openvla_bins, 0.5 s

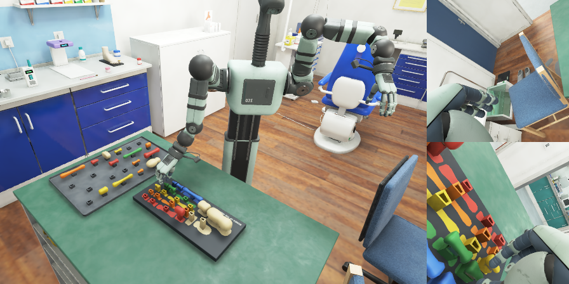R -203 162 1091, -22 78 59, -64 34 -69, 8, tips 12 25 105, 13 55 105, 6 37 62, -8 34 55. L 576 -124 931, -5 84 54, -5 -54 84, 81, tips 13 10 103, 18 -89 104, 3 -89 105, -11 -90 102. Base. Camera 796, 5 -84 -54

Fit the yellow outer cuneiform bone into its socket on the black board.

51 119 107 122 135 117 91 128 119 128 128 137 128 128 128 128 128 128 128 128 128 128 128 128 128 255 128 128 128 128 128 128 128 128 128 128 128 128 128 128 128
